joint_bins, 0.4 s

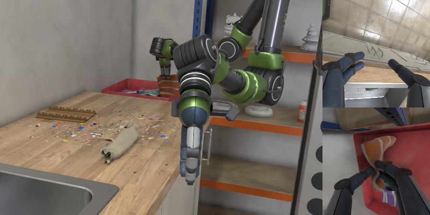R joints 12 21 71 -67 -80 -99, 583 -491 974, -3 -47 -88, -4 88 -47, 0, tips 0 -12 145, 12 5 147, -12 4 147. L joints 67 2 112 -31 -69 -145, 199 691 1031, -6 24 -97, -22 94 25, 48, tips 0 34 145, 12 -32 147, -12 -32 146. Torso joints 757. Base. Camera 76 1323 1330, 27 -92 -27, -95 -29 5

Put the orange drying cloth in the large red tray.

117 126 117 116 123 148 0 128 128 128 128 128 128 128 128 128 128 128 128 128 128 128 98 128 128 128 128 128 128 128 128 128 128 128 128 128
